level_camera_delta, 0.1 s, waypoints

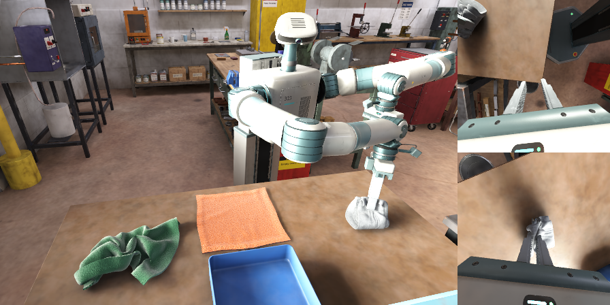R 474 586 702, -7 98 -19, -34 -20 -92, 11. L 573 507 947, 0 100 0, -45 0 89, 40. Base. Camera 1499, 0 49 87, 100 0 0

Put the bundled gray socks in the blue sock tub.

R490417478504477499489 L499499500500500500500 B500500500
